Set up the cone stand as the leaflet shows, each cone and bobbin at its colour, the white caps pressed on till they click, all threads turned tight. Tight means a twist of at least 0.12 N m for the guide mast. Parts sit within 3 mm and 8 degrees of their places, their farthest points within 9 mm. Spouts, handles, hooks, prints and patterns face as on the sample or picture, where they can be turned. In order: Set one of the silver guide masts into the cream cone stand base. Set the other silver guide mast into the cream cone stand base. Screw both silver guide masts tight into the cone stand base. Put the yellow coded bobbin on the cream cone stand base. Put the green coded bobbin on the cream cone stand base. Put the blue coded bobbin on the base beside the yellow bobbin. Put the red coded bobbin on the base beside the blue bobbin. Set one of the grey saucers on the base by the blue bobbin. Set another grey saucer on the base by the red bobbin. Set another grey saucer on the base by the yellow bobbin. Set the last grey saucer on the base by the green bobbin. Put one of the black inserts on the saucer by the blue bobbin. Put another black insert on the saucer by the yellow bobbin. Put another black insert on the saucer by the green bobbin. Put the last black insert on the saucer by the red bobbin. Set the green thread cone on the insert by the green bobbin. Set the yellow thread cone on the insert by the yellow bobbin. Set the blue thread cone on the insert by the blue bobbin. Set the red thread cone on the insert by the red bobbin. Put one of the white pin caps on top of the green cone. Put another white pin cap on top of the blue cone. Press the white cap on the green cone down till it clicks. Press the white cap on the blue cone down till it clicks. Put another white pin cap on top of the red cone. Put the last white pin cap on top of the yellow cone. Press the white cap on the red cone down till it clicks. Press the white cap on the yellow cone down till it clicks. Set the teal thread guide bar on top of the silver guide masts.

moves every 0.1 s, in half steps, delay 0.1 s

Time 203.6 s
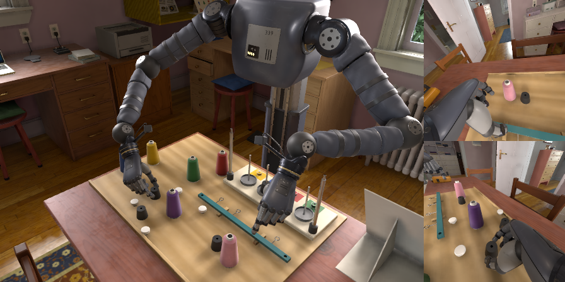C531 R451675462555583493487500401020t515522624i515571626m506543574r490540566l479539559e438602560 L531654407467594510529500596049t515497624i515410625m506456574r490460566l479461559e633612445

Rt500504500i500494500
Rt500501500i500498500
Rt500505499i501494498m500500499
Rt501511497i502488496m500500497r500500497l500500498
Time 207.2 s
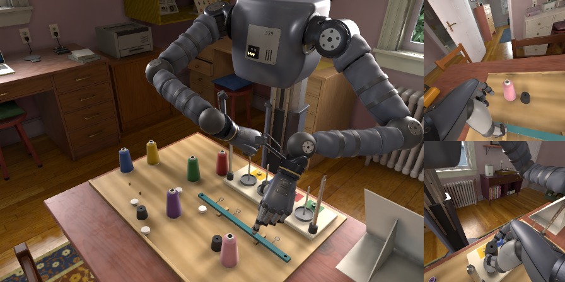C531 R531640475507583556599501487014t515525624i516565625m506544563r490542556l478541551e457591511 L531654407467594510529500596049t515497624i515410625m506456574r490460566l479461559e633612445

R503500503
hold
hold
R502506501
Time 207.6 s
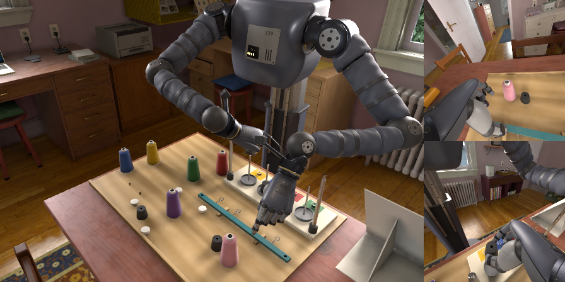C531 R532640476507583556599500487014t515525624i516565625m506544563r490542556l478541551e457591511 L530654407467594510529500596049t515497624i515410625m506456574r490460566l479461559e633612445

R502510501499500502500
R502514499
R501514498
R500516500
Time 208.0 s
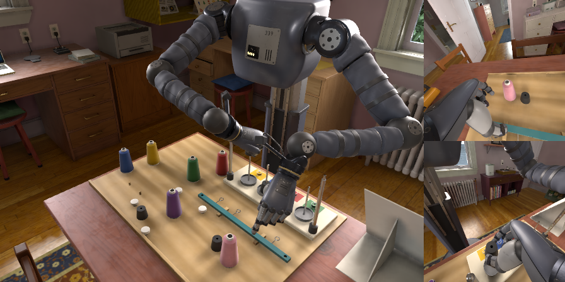C531 R533642476507583555599501487014t515525624i516565625m506544563r490542556l478541551e458592511 L531654407467594510529500596049t515497624i515410625m506456574r490460566l479461559e633612445

R500518500
R500530500
R500544500
R500564500e516522503
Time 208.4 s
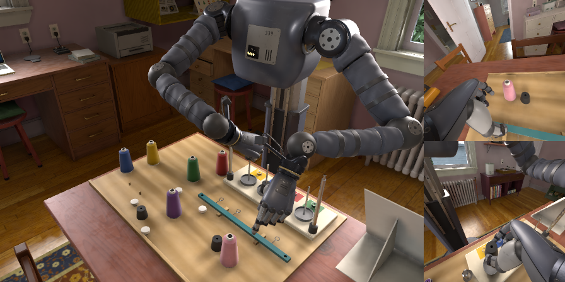C531 R533647475507583555599501487014t515525624i516565625m506544563r490542556l478541551e459594511 L531654407467594510529500596049t515497624i515410625m506456574r490460566l479461559e633612445

R500580500e520528502
R500584500e524532503
R500580500e526532504
R500560500
